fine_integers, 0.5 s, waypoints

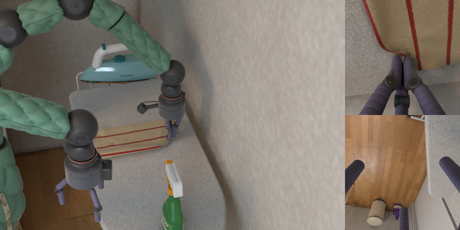R 494 32 1107, 0 0 -100, 0 100 0, 102. L 450 534 912, 1 1 -100, -87 49 -1, 4. Camera 1072 -661 2155, -35 67 -65, 88 48 3
49416,3210,110652,13,-31390,35,10193,44963,53391,91208,-15786,27027,-4,378

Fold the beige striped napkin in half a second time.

49425,3208,110652,13,-31407,16,10197,39680,52349,92950,-21124,23149,-55,0
